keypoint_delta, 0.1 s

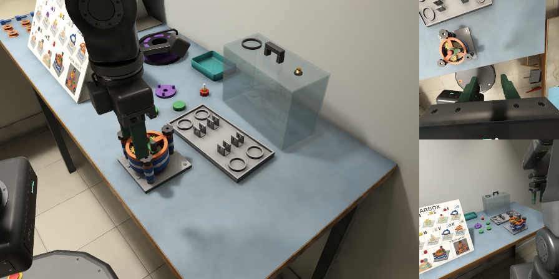R -123 370 400, 0 100 -1, 51 -1 -86, 48. Base. Camera 567, -1 68 73, 100 1 0

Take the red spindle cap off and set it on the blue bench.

R493515562496499500504500505 B500500500
